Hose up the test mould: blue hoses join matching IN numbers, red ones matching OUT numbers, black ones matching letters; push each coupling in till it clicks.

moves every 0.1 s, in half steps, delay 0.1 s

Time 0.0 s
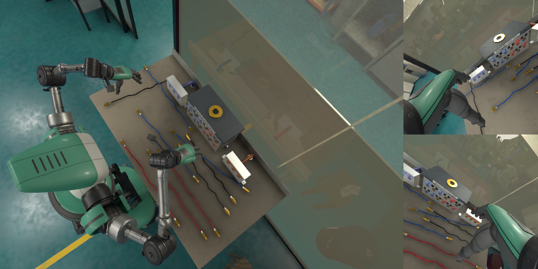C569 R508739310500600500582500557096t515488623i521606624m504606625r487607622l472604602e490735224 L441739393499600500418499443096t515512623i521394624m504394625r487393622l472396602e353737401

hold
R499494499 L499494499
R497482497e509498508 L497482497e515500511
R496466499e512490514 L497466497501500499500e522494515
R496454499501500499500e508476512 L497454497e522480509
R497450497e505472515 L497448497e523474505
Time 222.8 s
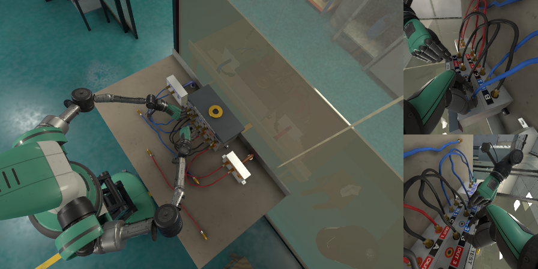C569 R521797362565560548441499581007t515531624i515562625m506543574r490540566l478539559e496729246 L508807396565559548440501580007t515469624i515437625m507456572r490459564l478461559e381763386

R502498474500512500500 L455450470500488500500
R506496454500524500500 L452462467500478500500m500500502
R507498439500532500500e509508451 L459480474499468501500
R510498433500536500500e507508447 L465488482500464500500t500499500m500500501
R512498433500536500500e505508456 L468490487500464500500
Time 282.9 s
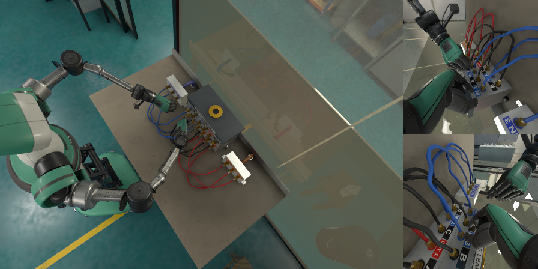C569 R516800375565558549441498581007t515532624i515562625m506544574r490540565l478540557e467733266 L492793400565559547441500581006t515469624i515438626m507457574r490460566l479461559e370741424

R446438459 L453460465
R447440460 L452460464
R456450465l500500501 L459464468
R468464473 L469474477
R484478485l500499501 L482484487
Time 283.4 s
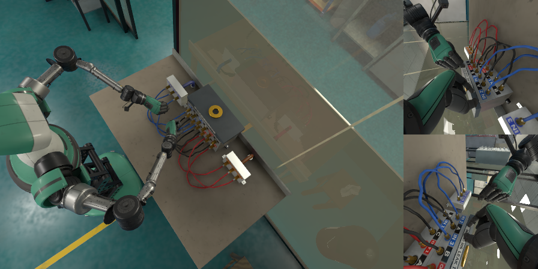C569 R502784364565558549441498581007t515531624i515562625m506544574r490540566l479540559e461718251 L480784392565559547441500581006t515469624i515438626m507457574r490460566l479461559e363739428

R494490495 L493494496
hold
L500500500
hold
hold
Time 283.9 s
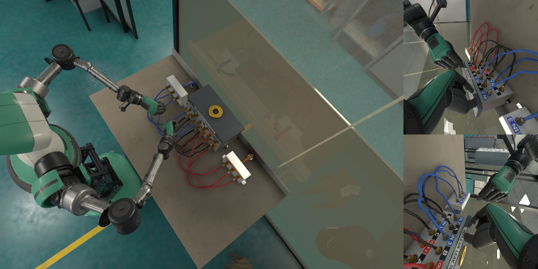C569 R499781363565559549441498581007t515531624i515562625m506544574r490540566l478539560e459715249 L478782390565559547441500581006t515469624i515438626m507457574r490460566l479461559e361738429

hold
R500498500
hold
hold
hold
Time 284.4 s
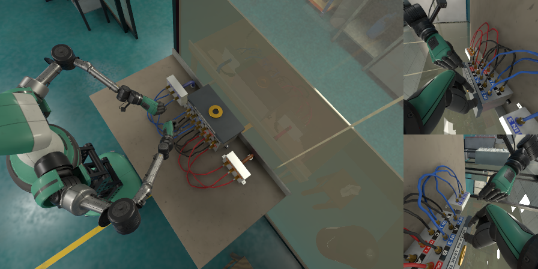C569 R499781362565559549441498581007t515531624i515562625m506544574r490540566l478539560e459715249 L478782390565559547441500581006t515469624i515438626m507457574r490460566l479461559e361738429

hold
hold
hold
hold
hold
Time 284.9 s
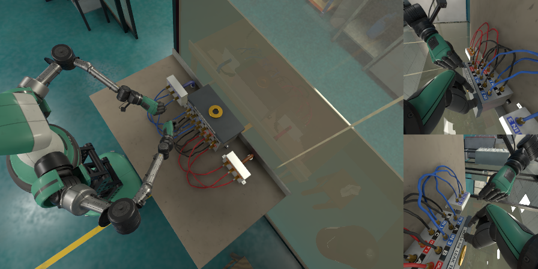C569 R499781362565559549441498581007t515531624i515562625m506544574r490540566l478539560e459715249 L478782390565559547441500581006t515469624i515438626m507457574r490460566l479461559e361738429

done
